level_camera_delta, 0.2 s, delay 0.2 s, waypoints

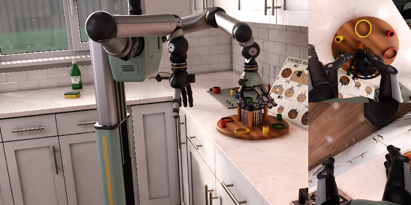R 76 381 1329, 0 100 0, 30 0 95, 126, tips 0 -75 145, 23 74 147, 0 74 147, -23 74 147. L 388 440 1531, 0 100 1, -71 0 70, 32, tips 0 26 145, 23 -102 129, 0 -24 147, -23 -100 132. Base. Camera 573, -2 26 97, 100 7 0

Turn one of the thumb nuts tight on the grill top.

R500500500500500500500t500500500i500500500m500500500r500500500 L499501499500467500499t500499500i500502501m500501500r500497497 B500500500
